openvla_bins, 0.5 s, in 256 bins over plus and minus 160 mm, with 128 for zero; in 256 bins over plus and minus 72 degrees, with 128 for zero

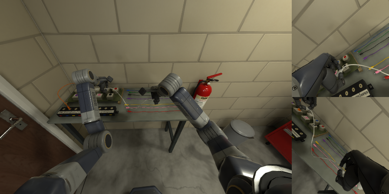R 51 23 586, 0 70 71, -22 -70 68, 1, tips 17 34 106, 19 57 108, 7 44 65, -10 41 58, -21 40 52. L -270 -49 669, -1 62 78, 3 78 -62, 1, tips 17 -34 106, 18 -57 108, 6 -44 64, -10 -42 58, -22 -41 53. Base. Camera 626, 0 -75 -66

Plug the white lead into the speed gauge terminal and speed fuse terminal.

128 128 128 128 128 128 0 128 128 128 128 128 128 128 128 128 128 128 128 128 128 128 128 128 128 128 128 128 0 128 128 128 128 128 128 128 128 128 128 128 128 128 128 128 169 232 114
